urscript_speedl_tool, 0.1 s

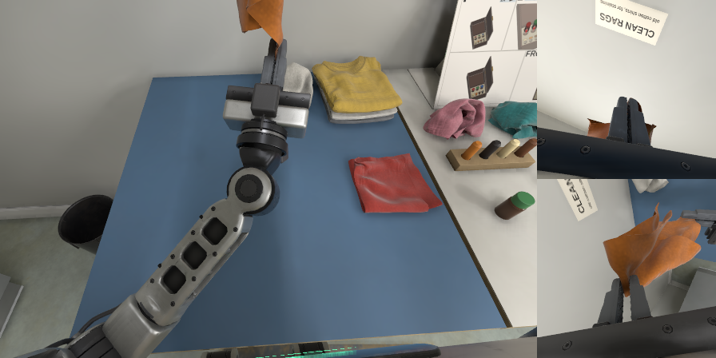R 33 -44 367, -42 69 59, 5 67 -74, 11. L 13 204 371, 15 -44 89, -99 0 17, 2. Base. Head -5 55. Camera 545, 0 82 57, 100 0 0

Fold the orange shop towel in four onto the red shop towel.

speedl(in_tool([0.031, 0.017, 0.007, -0.06, -0.10, 0.06]), a=5) # right
rq_move(243) # right
speedl(in_tool([-0.007, 0.035, -0.010, 0.49, 0.19, -0.18]), a=5) # left
rq_move(255) # left
set_base([0.000, 0.000, 0.00])
set_head([0.00, 0.00])
